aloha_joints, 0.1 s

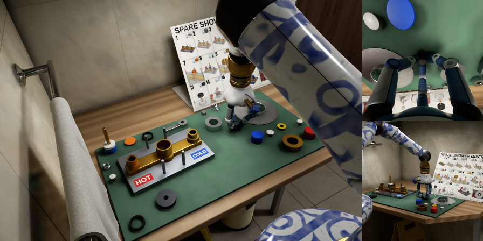R joints -14 56 -44 90 46 53 -95, 561 -133 25, 0 0 -100, 66 75 0, 15, tips 0 -16 147, 13 8 147, -14 8 147. Torso joints 526. Camera 76 300 566, 69 -34 -64, -48 -87 -6
[-0.240, 0.983, -0.760, 1.570, 0.799, 0.921, -1.654, 0.11, 0.000, -0.016, 0.147, 0.013, 0.008, 0.147, -0.014, 0.008, 0.147, 0.526]

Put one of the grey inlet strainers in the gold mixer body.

[-0.240, 0.984, -0.759, 1.570, 0.800, 0.920, -1.654, 0.00, 0.000, -0.011, 0.143, 0.006, 0.004, 0.142, -0.007, 0.004, 0.142, 0.526]
